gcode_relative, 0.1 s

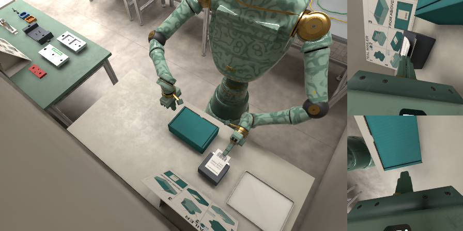R 459 -152 978, 1 11 -99, 100 -4 0, 0. L 497 191 898, 95 -8 -31, -30 2 -95, 0. Base. Camera 882 246 1919, -36 -34 -87, -59 81 -8

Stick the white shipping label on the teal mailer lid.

T1 G91 G1 X0.1 Y0.5 Z0.2
T2 G91 G1 X-6.5 Y0.6 Z18.0 A0.1 B1.8 C0.1 S0.0
